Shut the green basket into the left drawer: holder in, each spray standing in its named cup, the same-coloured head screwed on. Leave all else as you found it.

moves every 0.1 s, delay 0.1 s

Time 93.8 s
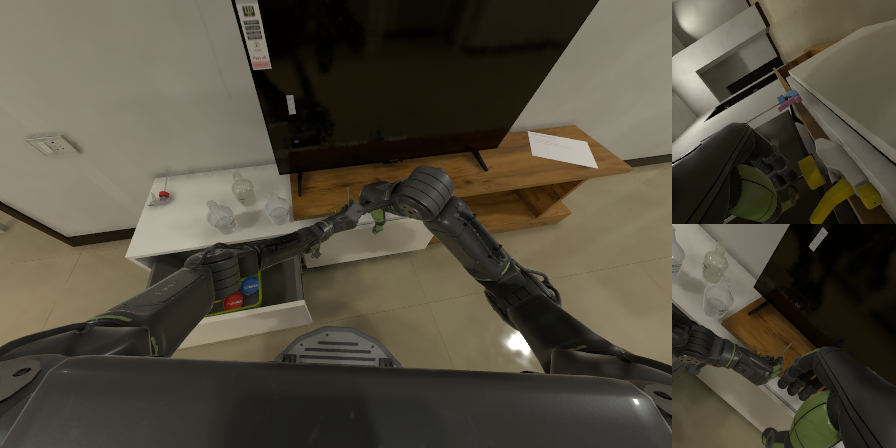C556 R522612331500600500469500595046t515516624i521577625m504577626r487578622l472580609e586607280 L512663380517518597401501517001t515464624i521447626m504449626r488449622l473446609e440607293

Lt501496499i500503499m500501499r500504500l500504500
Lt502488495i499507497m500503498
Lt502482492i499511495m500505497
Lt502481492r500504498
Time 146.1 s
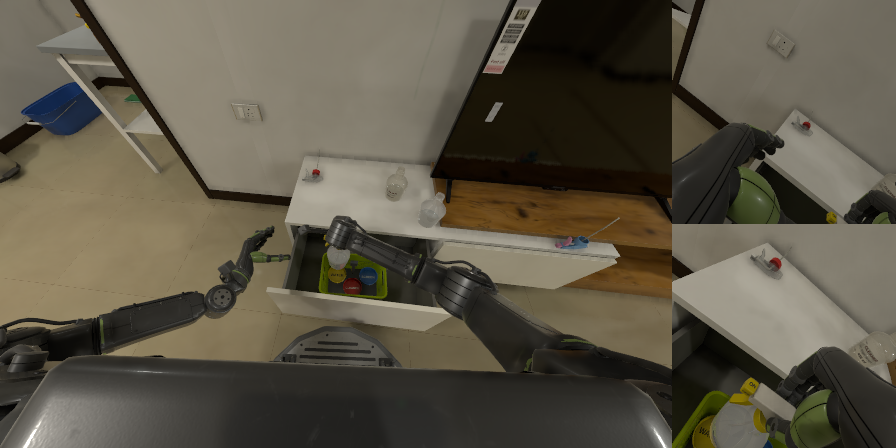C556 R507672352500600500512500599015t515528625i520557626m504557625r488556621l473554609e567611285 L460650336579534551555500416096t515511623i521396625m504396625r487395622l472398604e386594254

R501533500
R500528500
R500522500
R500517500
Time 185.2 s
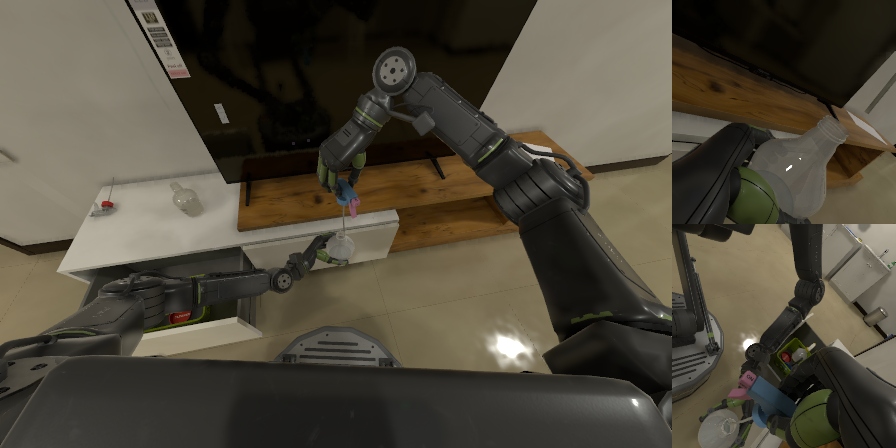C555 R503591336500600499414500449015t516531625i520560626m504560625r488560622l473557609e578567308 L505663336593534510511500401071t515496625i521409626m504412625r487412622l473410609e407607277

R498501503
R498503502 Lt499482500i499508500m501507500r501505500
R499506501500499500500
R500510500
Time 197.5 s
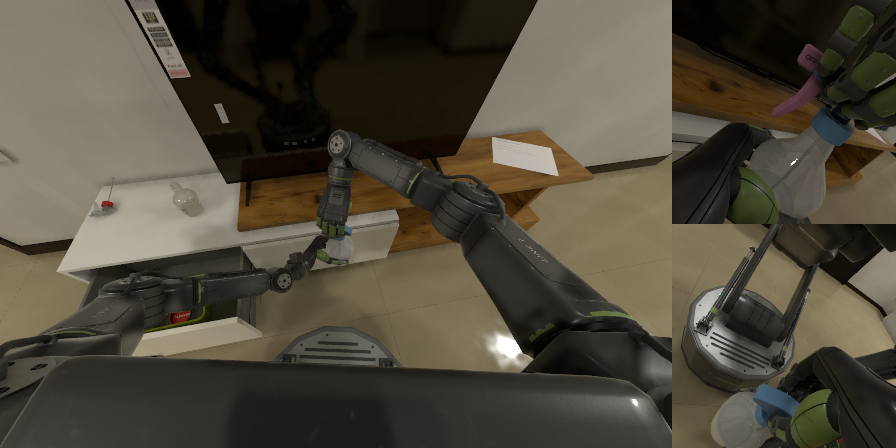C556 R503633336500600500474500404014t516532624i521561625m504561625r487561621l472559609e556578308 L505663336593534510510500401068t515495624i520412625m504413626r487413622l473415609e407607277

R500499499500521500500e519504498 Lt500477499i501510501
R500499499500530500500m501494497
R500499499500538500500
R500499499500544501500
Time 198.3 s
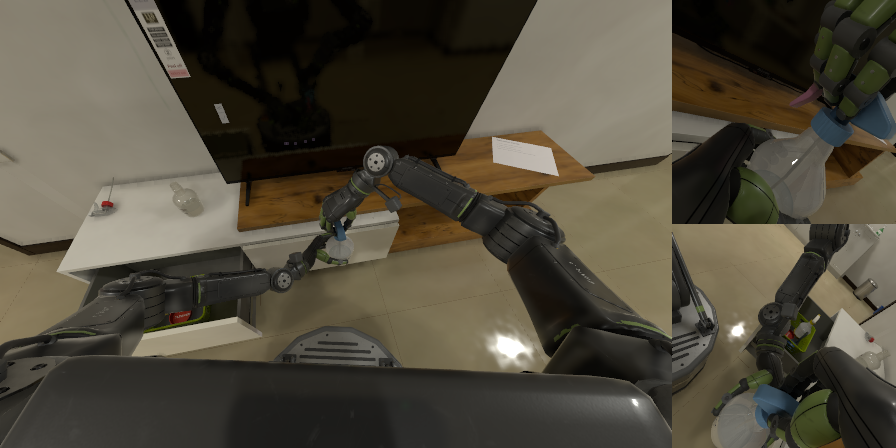C556 R502633336501600500402501481014t516532624i520561626m505561625r487560621l472559609e584586299 L505663336593534509510499401068t515495624i521411626m504413626r487413622l473415609e407607277

R499499500500547500500
R499499500500546501500
R499499500500546501500
R499499500500546500500
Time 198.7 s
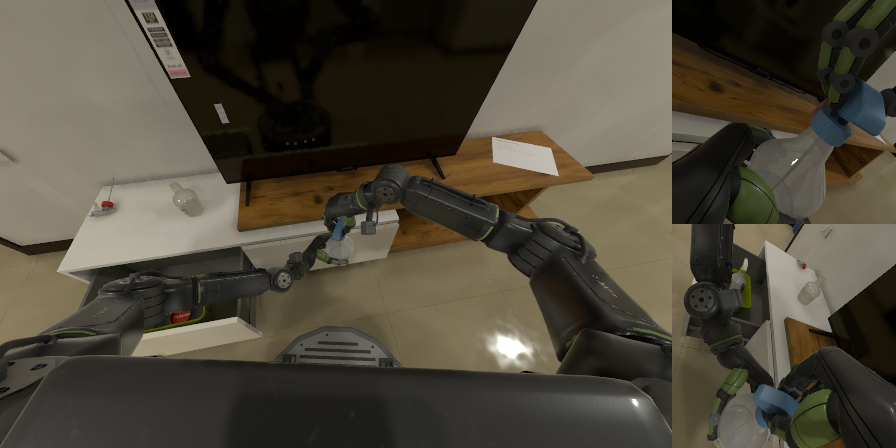C555 R502633336500600500408500540014t516532624i520561626m505561624r487560621l472559609e591588294 L505663336593534509510499401068t515495624i521411626m504413626r487413622l473415609e407607277

R499499501500546500500
R499499501500547500500t500523491i500485494m500495498l500499500
R500499501500547500500
R500499501500547500500
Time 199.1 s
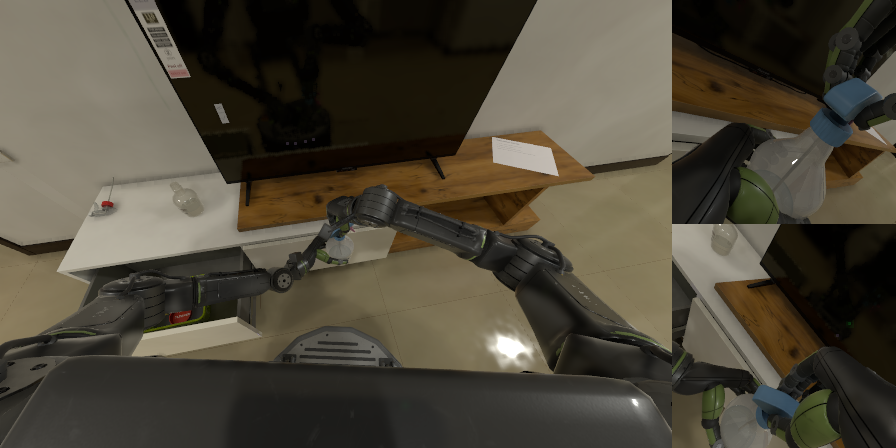C555 R502633337500600500454500589014t515531624i520560625m504561624r487560621l472559609e587596291 L505663336593534510510499401068t515495624i521411626m504413626r487413622l473415609e407607277

R500499501500543499500
R500499501500537499500
R500498501500528499500
R501498500500518499500
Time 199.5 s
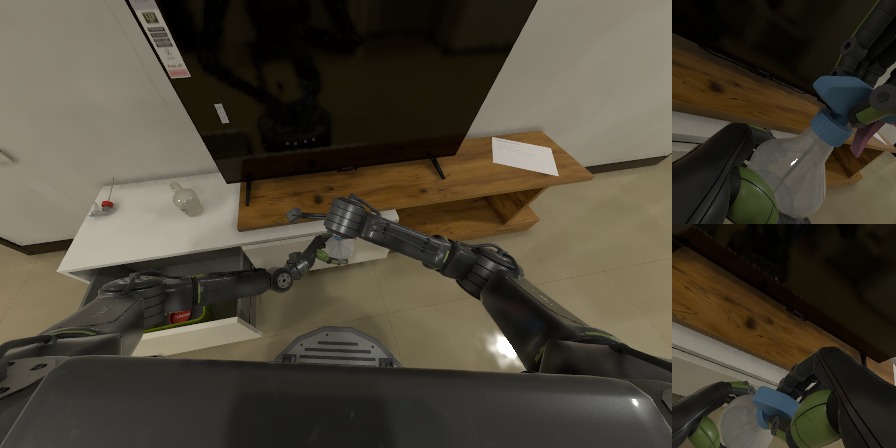C555 R502633337500600500515500599014t514531624i521560625m504560624r487560621l472559609e570604291 L505662336593534510510499401068t516495624i521411626m504413626r487413622l473415609e407607277

R501499500500510500500
hold
hold
hold
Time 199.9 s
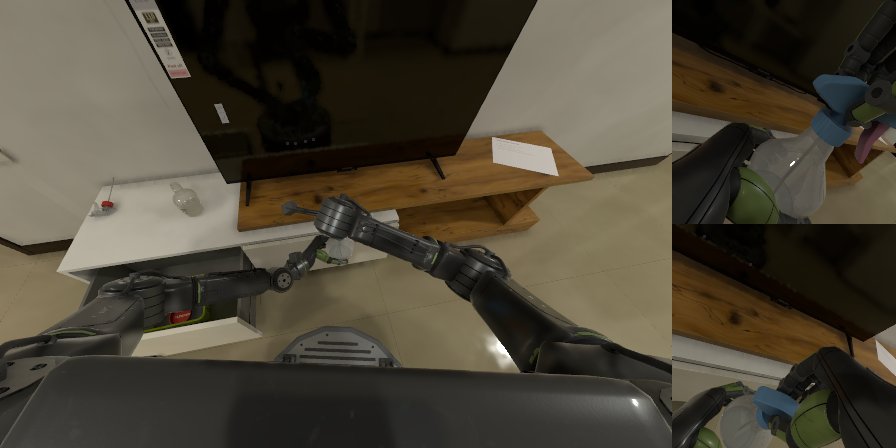C555 R502633337500600500524500597014t514531624i521560625m504560624r487560621l472559609e567605291 L505663336593534509510499401068t516495624i521411626m504413626r487413622l473415609e407607277

Rt501514496i500493498m500497499r500499500
R500498500500500500500t500501500i500499500m500499500r500499500l500499500
Rt500498500i500502500m500502500r500502500l500502500
Rt500497500i500504500m500504500r500504500l500503500
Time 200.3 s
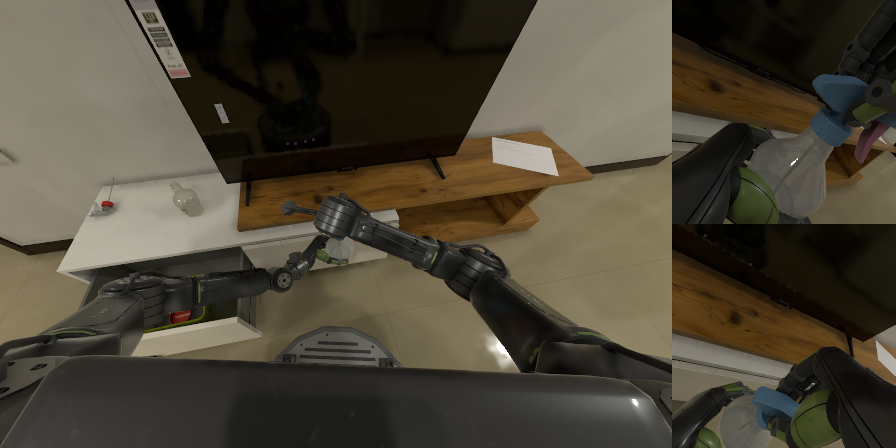C555 R502633337500600500524500597018t514528625i521561626m504561625r487560621l472559610e567605291 L505663336593534509510499401068t516495624i521411626m504413626r487413622l473415609e407607277

Rt500493499i500511499m500510500r500510500l500513500
Rt501488500i500514500m500512501r500513500l500513500
Rt501490500m500510501r500511500
Rt501495500i500505500l500508499
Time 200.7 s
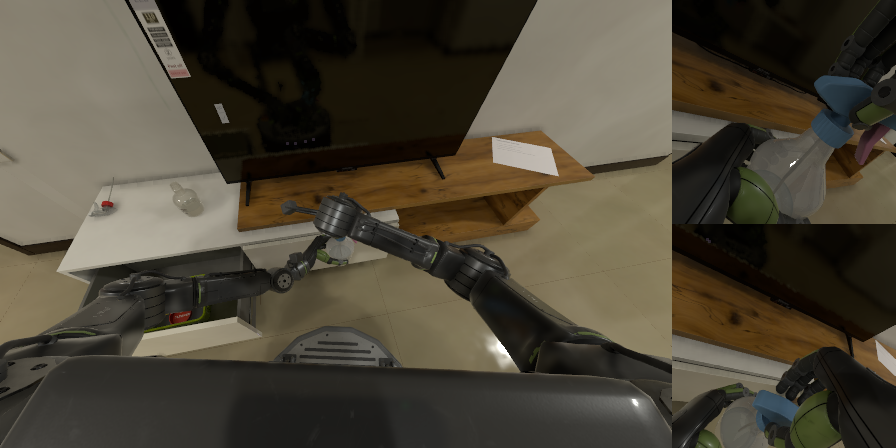C555 R502633337500600500524500597037t515520624i521573625m504572625r487572621l472572610e567605291 L505663336593534510510500401068t515495624i521412626m504413626r487413622l473415609e407607277

Rt501500500
Rt500501500
Rl500501500
hold
R500496499
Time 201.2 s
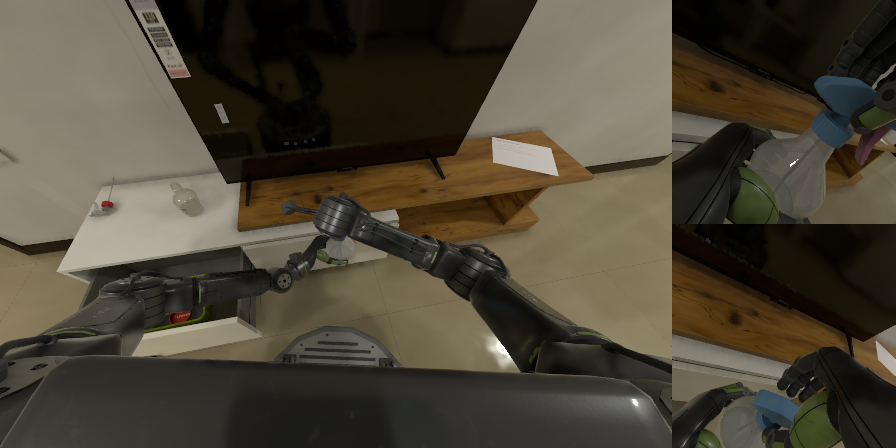C555 R502633337500600500524500597042t515518624i521575625m504575626r487576621l472578609e567605291 L505663336593534510511500401068t515495624i521412626m504413626r487413622l473415609e407607277

R500490499500499500500
R500486499500494500500
R500485499500486500500
R501486499500476500500e523488505
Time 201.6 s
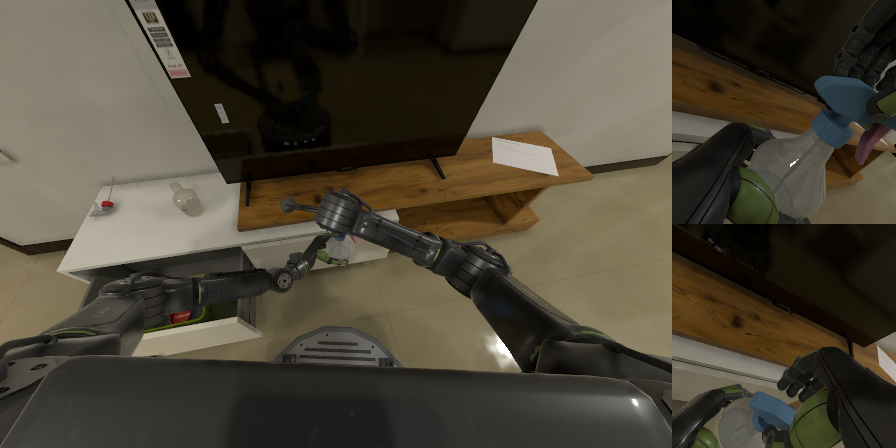C555 R502629337500600500517500598042t515518624i521575625m504575626r487576621l472578609e568604292 L505663336593534510511500401068t515495624i521412626m504413626r487413622l473415609e407607277

R501490499500464500500e534485502
R500495498500455500500e539484499
R500498498500451501500e538482498
R500499498500450501500
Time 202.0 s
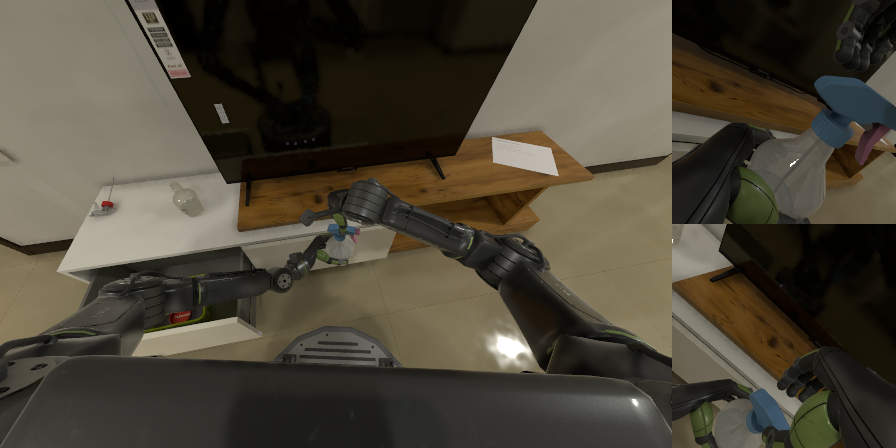C555 R501625337501600500453500588042t515518624i521575625m504575626r487576621l472578609e584596293 L505663336593534510511500401068t515495624i521412626m504413626r487413622l473415609e407608277

R501499498499449501500
R501499498499449501500e517473508
R501499498500452501500e509465515
R501499499500454501500
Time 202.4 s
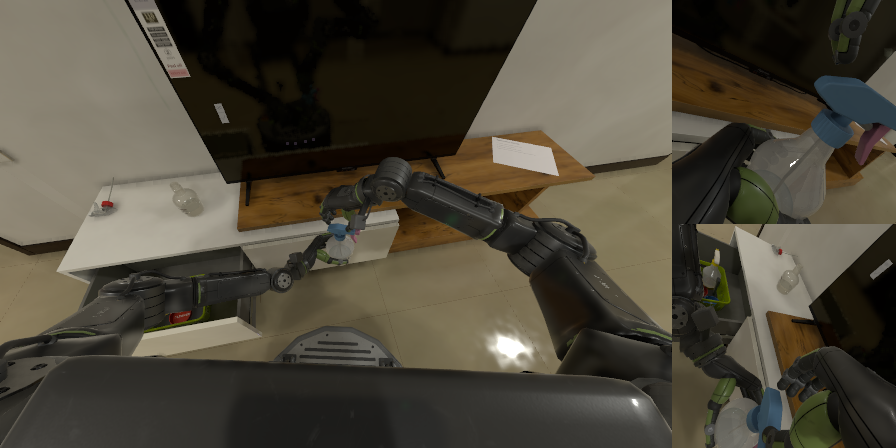C555 R502625336501600500409501541042t515518624i521575625m504575626r487576621l472578609e591588294 L505663336593534510511500401068t515495624i521412626m504413626r487413622l473415609e407607277

R501498500500454501500
R501499499500453501500 Lt501476499i499511500
R501499500500451501500
R501499499500449500500
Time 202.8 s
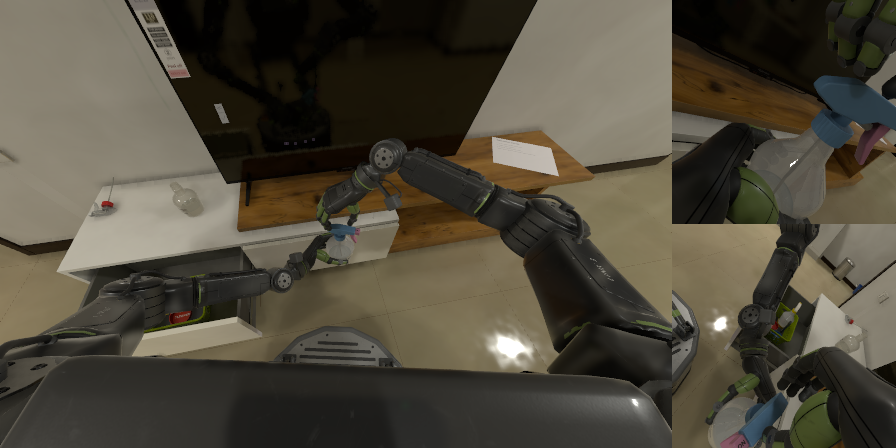C555 R502625336500600500404500472042t515518624i521575625m504575626r487576621l472578609e586581301 L505663336593534510511500401068t515495624i521412626m504413626r487413622l473415609e407607277

R501499499500449500500e456486519
R501499500500450500500
R501503500500457500500
R501508500501466500500
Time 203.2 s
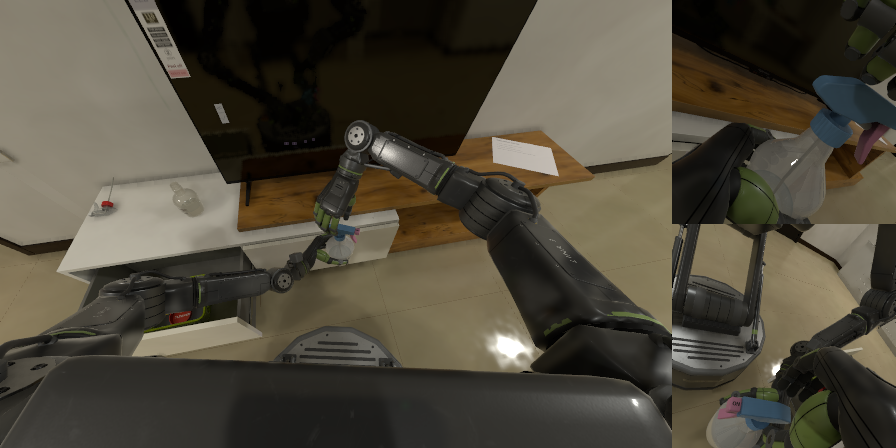C556 R502625336500600499448499414042t515518624i521575625m504575626r487576621l472578609e568576308 L505663336593534510511500401068t515495624i520412625m504413626r487413622l473415609e407607277

R501512500501477500500
R501514499500488500500
R501513499500495500500
R501508499
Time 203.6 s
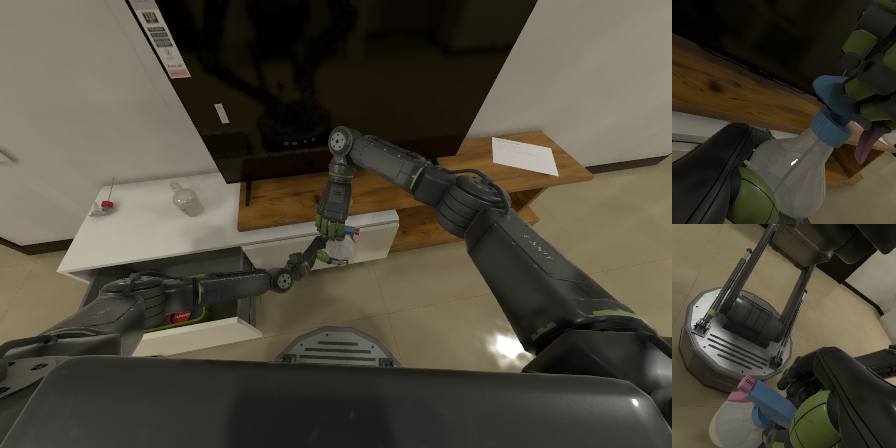C556 R503631336500600499476499403042t515518624i521575625m504575626r487576621l472578609e557576309 L505663336593534510511500401068t515495624i520412625m504413626r487413622l473415609e408607277

R501504500
hold
R500499499
hold
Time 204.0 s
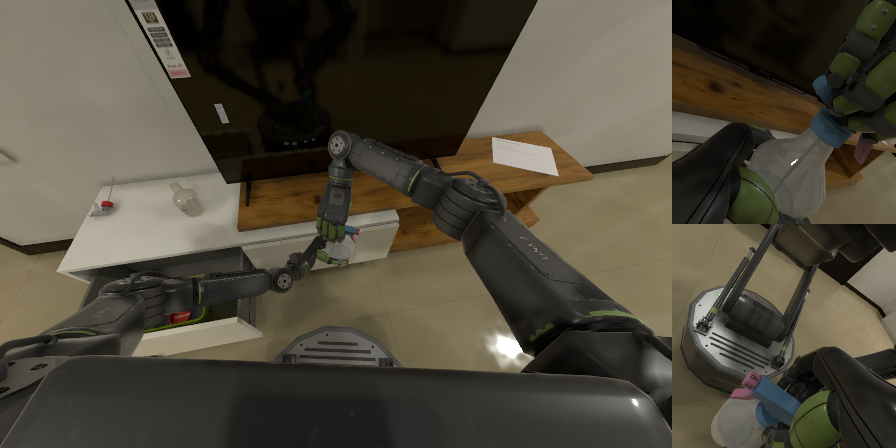C556 R503633336500600499476499403042t515518624i521575625m504575626r487576621l472578609e556577309 L505663336593534510511500401068t515495624i520412625m504413626r487413622l473415609e407607277

Rt500505500i500496500m500495500r500496500l500494500 Lt501472498i500512500m501510498
Lt502461494i500518499m501513498r500504499
Rt500505500i500496500m500494500r500496500l500494500 Lt502460494r500505499
Rt500504500i500496500m500494500r500496500l500495500 Li500518499
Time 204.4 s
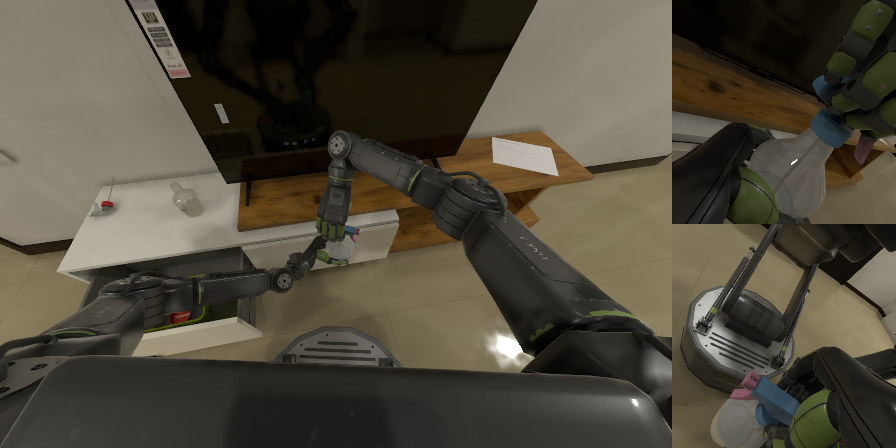C556 R503633336500600499476499403034t515522624i521571625m504570626r487572621l472572609e556577309 L505663336593534510511500401066t515494624i520413625m504413625r487413621l473415609e407607277

Rt500504500i500496500m500494500r500496500l500495500 Lm500513498r500506500
Rt500504500i500496500m500494500r500496500l500495500
Rt500504500i500496500m500494500r500496500l500495500
Rt500504500i500496500m500494500r500496500l500495500
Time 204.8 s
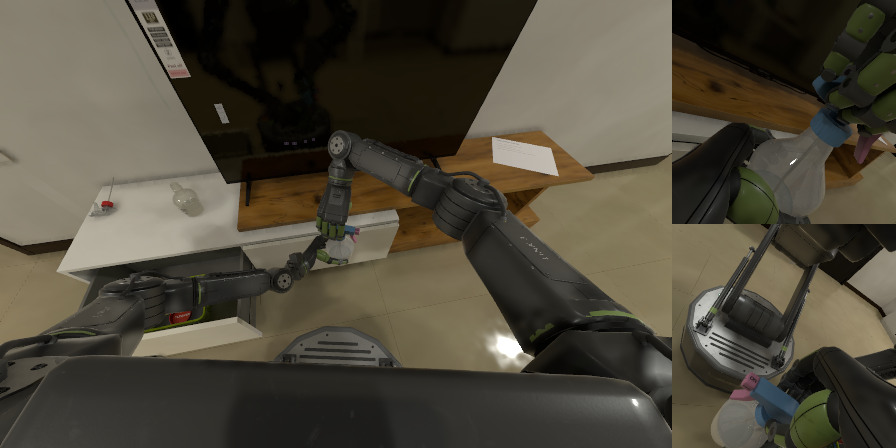C556 R503633336500600499476499403024t515526624i521567625m504563626r487568621l472567609e556577309 L505663336593534510511500401066t515494625i520413625m504413625r487413621l473415609e407607277

Rt500504500i500496500m500494499r500496500l500495500
Rt500504500i500496500m500500499r500496500l500495500
Rt499500500i500496500r500496500l500495500
Ri500496500r500496500l500495500
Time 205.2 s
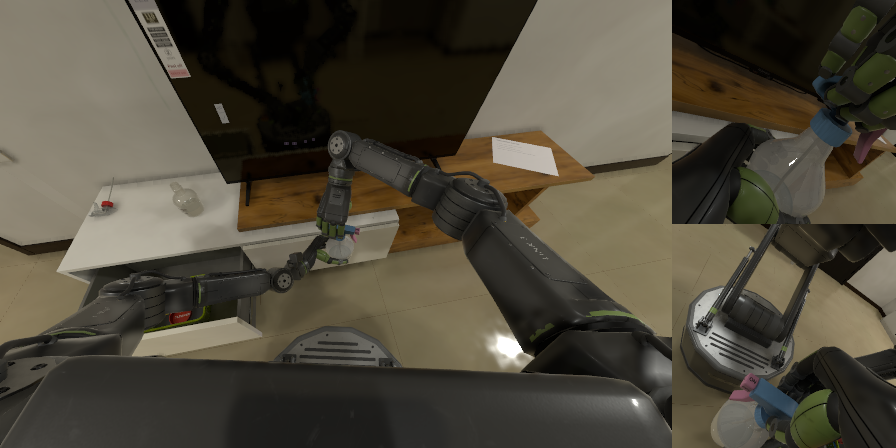C556 R503633336500600499476499403018t515529625i521562625m504562626r487562621l472560609e556577309 L505663336593534510510500401066t515494625i520413625m504413625r487413621l473415609e407607277

Rt500502500i501500500m500499500r500494500l500499500
Rt501516496i500495498m500496499
Rt503530489i499488495m500492497r501497499
Rt505539481i499482492m500490495r501494498
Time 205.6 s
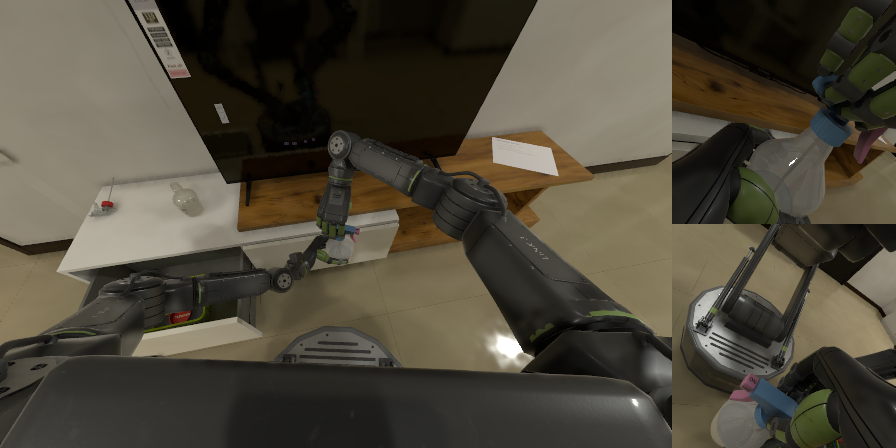C556 R503633336500600499476499403015t515531624i521561625m504561625r487560622l472558609e556577309 L505663336593534510510500401065t515494625i520413625m504413625r487413621l473415609e407607277

Rt504536482m500490495
R500499499500504500500t504536483i499480492m501489495l500499500
R500499499500511500500i499480492r501494498
R500499499500521500500e521503498
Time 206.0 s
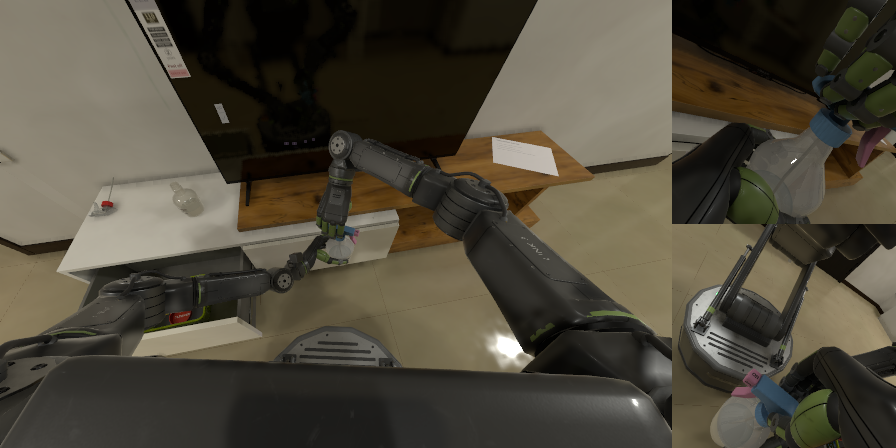C556 R503633336500600499469499405013t516533624i519561625m504560625r487559622l472558609e558577309 L505663336593534510510500401065t515494625i520413625m504413625r487413621l473415609e407607277

R500499499500530500500t503535483
R500499499500538500500
R500499499500544500500
R500499499500545500500
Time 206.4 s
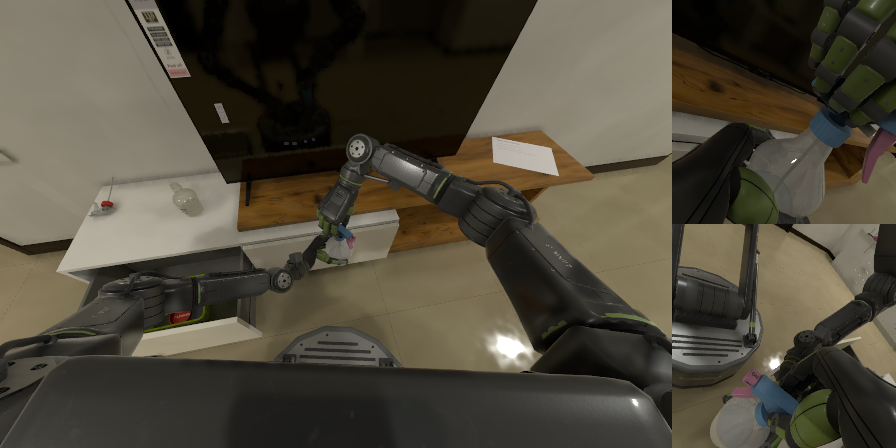C556 R502633336500600500430500429013t517533624i521561625m505560625r488559622l473558609e568580307 L505663336593534510510500401065t515494625i520413625m504413625r487413621l473415609e407607277

R499499499500545500500
R499499499500546500500e535503484
R499499499500546500500
R499499499500545501500
